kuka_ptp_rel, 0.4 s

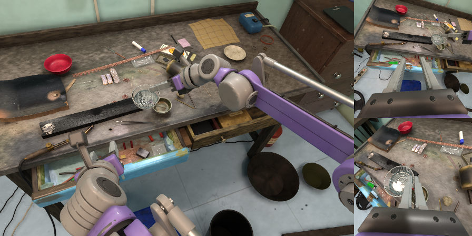R joints 33 41 97 43 46 147, 671 -522 102, 74 2 -67, -21 -94 -26, 5. L joints -24 38 82 29 41 154, 652 -217 188, 44 -59 -67, -60 -75 26, 40. Torso joints 191. Camera 426 -12 720, 17 -57 -81, -91 -40 9

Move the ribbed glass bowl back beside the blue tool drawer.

R: PTP_REL {A1 2.87, A2 8.81, A3 -6.73, A4 -3.20, A5 -2.59, A6 5.86}
R: GRIP(0.0)
